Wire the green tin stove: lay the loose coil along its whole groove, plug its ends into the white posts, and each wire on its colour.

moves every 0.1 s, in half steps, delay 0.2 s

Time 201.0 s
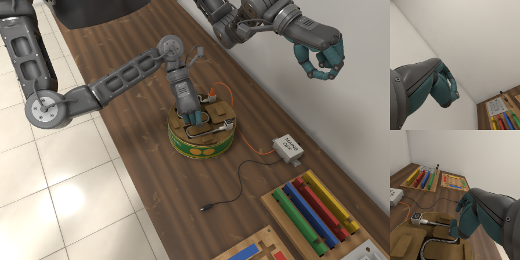C553 R507672384524597495517491402013t518527606i517567608m506543574r490540566e409648374 L570603358546576454455565562000t517459604i520449606m507456565r490458558e534643462

R519528394487486557500e554448495 Lt501501500i501500500m500499497r500499498
R516540407488488548500 Lt500503501i500497501m500499499
R514548418490490540500 Lt500503501m500500502r500501501
R509558428491490532500 Lt500500499i500500499m500501505r500502503
R509562434493492528500 Lt502491495i502509494m500501505r500502504
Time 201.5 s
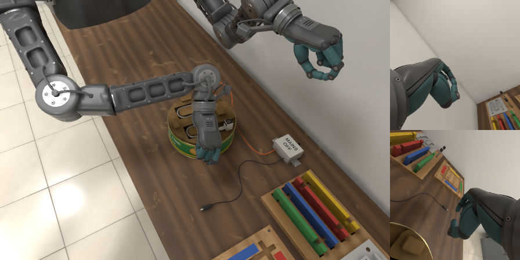C553 R510679356475596485533494406013t518527606i517567608m506543574r490540566e422634371 L570603358546576454455565562000t517461604i520447607m507455561r490456555e534643462

R509568438493492525500 Lt503483490i504516489m500500502
R512566439494494522500 Lt503483490i504515490m500499499r500499499
R508562444494494522500 Lt502487493i503511494m500500497r500499497
R508554450494494519500 Lt501492495i501506496m500500497
R505542464495494514500 Lt500497498i501502499m500500497r500499498
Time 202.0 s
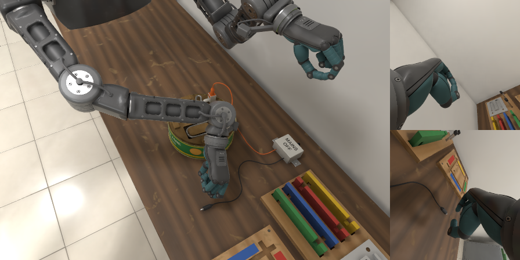C553 R511695338452585478540499408013t518527606i517567608m506543574r490540566e436632381 L570603358546576454455565562000t518460605i520449606m507455564r490457557e534643462

R505528476496496508500 Lt500502500i500498501m500499497r500499498
R502516489498498504500 Li498497502m500499500r500499500
Lm500500503r500501502
Lt501495497i501505497m500501505r500502504
Lt502486492i503513491
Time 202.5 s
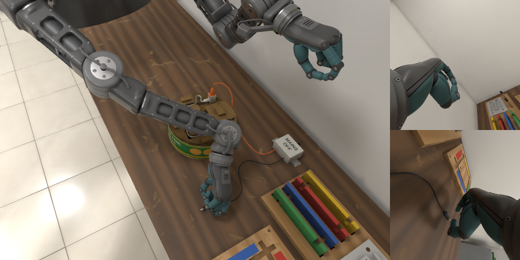C553 R512702332446580475542500409013t518527606i517567608m506543574r490540566e444631390 L570603358546576454455564562000t518461605i520447607m507455562r490456555e534643462

Lt503482488i504517487m500500501r500500501
Lt502486492i502512491m500500497r500499498
Lt502491495i503508495
R500506500 Lt501496497i502504497m500500497r500499498
R500512500 Lt501501500i501500500m500499497r500499498
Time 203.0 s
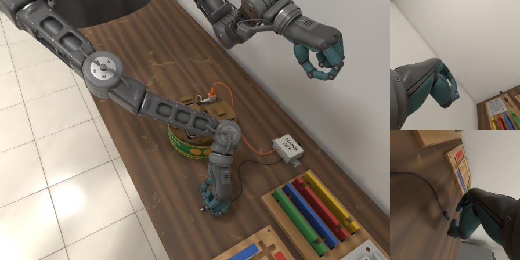C553 R512702332446580475543500410013t518527606i517567608m506543574r490540566e444631390 L570603358546576454455565562000t517459604i519449606m507456564r490458557e534643462

R500520500 Lt500503501i500497501m500499499
R500526500 Lm500500502r500500501
R501524502e536492558 Lt500499500i499500500m500501505r500501503
R501516502e539486563 Lt502490495i502509494m500501505r500502504
R501506502e526488545 Lt503483490i504516489m500500502r500501502
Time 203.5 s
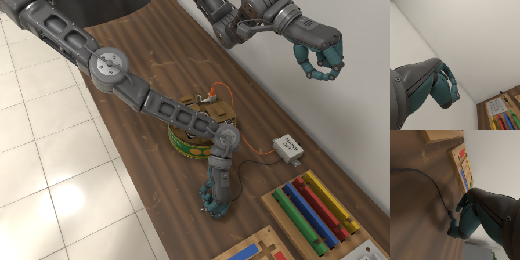C553 R512707332446580475542500409013t518527606i517567608m506543574r490540566e449631398 L570603358546576454455564562000t517462604i520447607m507455564r490457556e534643462

Re509496518 Lt502484489i504515488m500499499r500500499
Lt502489493i503511493m500500497r500499497
Lt501494496i502507496m500500497
Lt500498499i501502499m500500497r500499498
R498500501 Lt499503501i500498501m500499497r500499498
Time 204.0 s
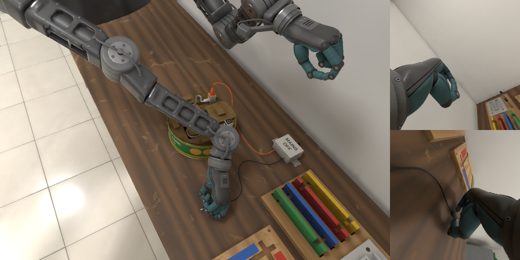C553 R512707332446580475543500410013t518527606i517567608m506543574r490540566e452630403 L570603358546576454455565562000t518459604i519449606m507456563r490457556e534643462

R498500501 Lm500499500r500499500
Lt500503501i500498501m500500503r500501502 B501500500
Lt501495497i501505497m499501505r500502504
R500500500 Lt502486492i503513491
Lt503481488i504517487m500500501r500500501
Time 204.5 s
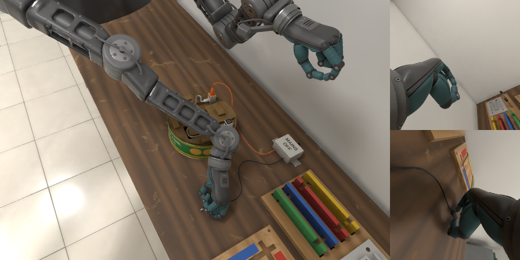C553 R512707332446580475543500410013t518527606i517567608m506543574r490540566e453629405 L570603358546576454455564562000t517462605i520447607m507455563r490457556e534643462

R500502503 Lt502486491i503513491m500500497r500499498
Lt502491494i503509494
Lt501495497i502505497m500500497r500499498
Lt501500500i501500500m500499497r500499498
Lt500503501i500497501m500499498r500499498
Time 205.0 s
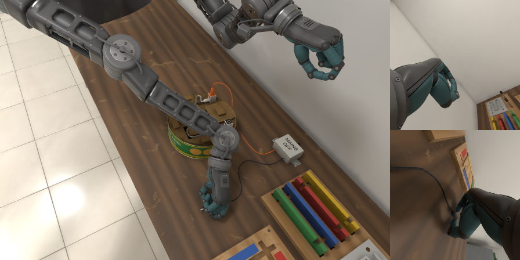C553 R512708332446580475543500410013t518527606i517567608m506543574r490540566e453629405 L570603358546576454455565562000t517459604i520449606m506456563r490457556e534643462

Lm500500502r500500501
Lt500501500i499499500m500501505r500502503
Lt501492496i501509495m500501505r500502504
Lt502484490i503516489
Lt503483489i504516489m500500499r500499500
